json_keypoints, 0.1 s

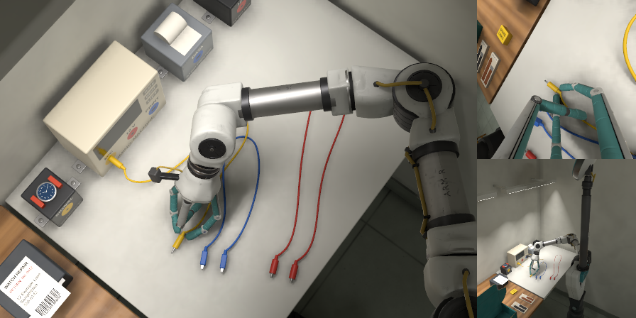R 531 -124 855, -5 50 -87, 9 -86 -50, 42, tips 0 54 154, 13 7 200, -13 7 200. Base. Camera 289 23 2263, 16 -23 -96, -82 -57 0
{"arm": {"points": [537.0, -184.2, 959.1, 528.6, -97.4, 871.0, 534.0, -151.1, 839.7], "thumb": [0.0, 53.7, 154.4], "index": [12.5, 7.1, 199.6], "middle": [-13.0, 6.9, 199.7]}, "base": [0.0, 0.0, 0.000]}

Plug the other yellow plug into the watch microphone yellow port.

{"arm": {"points": [537.1, -184.1, 954.7, 528.5, -99.5, 865.2, 533.4, -149.2, 836.4], "thumb": [0.0, 53.1, 154.8], "index": [-10.6, -3.9, 190.5], "middle": [11.6, -3.3, 189.9]}, "base": [0.0, 0.1, 0.000]}
